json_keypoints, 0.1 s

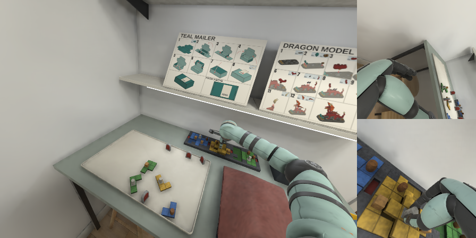R 503 -629 49, 0 1 -100, 37 -93 -1, 3, tips 13 28 105, 13 50 106, 6 38 56. L 164 295 115, 35 -92 15, -85 -24 47, 81, tips 13 10 103, 18 -89 104, 3 -90 105. Base. Head -33 18. Camera 195 -52 525, 71 -51 -49, -52 -84 12
{"right": {"points": [502.7, -630.0, 169.5, 498.5, -617.8, 49.6, 507.0, -639.5, 49.4], "thumb": [13.5, 27.8, 105.0], "index": [13.3, 49.8, 106.2], "middle": [5.6, 37.6, 55.8]}, "left": {"points": [122.0, 405.5, 96.4, 121.3, 282.3, 138.4, 206.7, 306.9, 91.1], "thumb": [12.7, 10.3, 103.3], "index": [17.8, -89.0, 104.3], "middle": [3.4, -89.5, 105.3]}, "base": [0.0, 0.0, 0.000], "head": [-0.567, 0.318]}

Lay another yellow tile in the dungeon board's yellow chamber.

{"right": {"points": [496.9, -624.7, 167.7, 497.6, -618.9, 47.4, 505.7, -637.2, 48.3], "thumb": [14.4, 35.8, 102.9], "index": [14.4, 41.9, 104.0], "middle": [5.6, 37.6, 55.6]}, "left": {"points": [121.9, 405.4, 96.4, 121.3, 282.3, 138.5, 206.6, 306.8, 91.1]}, "base": [-0.1, -0.1, 0.000]}
